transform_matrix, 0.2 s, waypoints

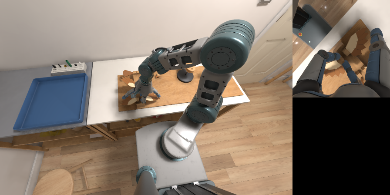R 358 133 104, 0 15 -99, 100 0 0, 14, tips 0 -17 156, 111 0 148, 0 17 156, -112 0 148. Base. Head -8 61. Camera 5 154 736, 48 -7 -88, -14 -99 0
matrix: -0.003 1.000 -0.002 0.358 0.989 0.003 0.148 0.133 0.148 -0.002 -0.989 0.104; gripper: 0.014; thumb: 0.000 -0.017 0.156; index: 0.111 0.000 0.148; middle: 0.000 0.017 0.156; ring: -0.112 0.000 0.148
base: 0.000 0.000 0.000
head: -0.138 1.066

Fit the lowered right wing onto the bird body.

matrix: -0.015 0.998 0.068 0.366 0.980 0.001 0.197 0.117 0.196 0.069 -0.978 0.126; gripper: 0.000; thumb: 0.000 -0.002 0.149; index: 0.104 0.000 0.153; middle: 0.000 -0.005 0.145; ring: -0.105 0.000 0.152
head: -0.141 1.064
